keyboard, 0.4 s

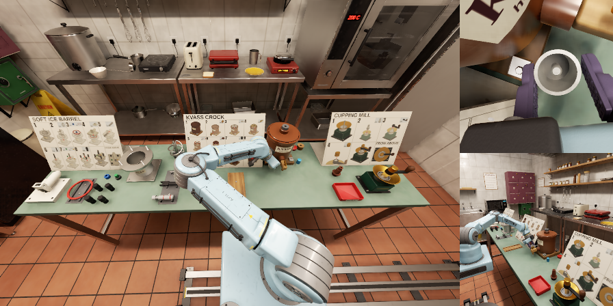R 223 658 528, 49 82 29, 51 0 -86, 42. Base. Head 0 49. Camera 721, 0 75 66, 100 0 0

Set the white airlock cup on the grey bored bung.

> x42
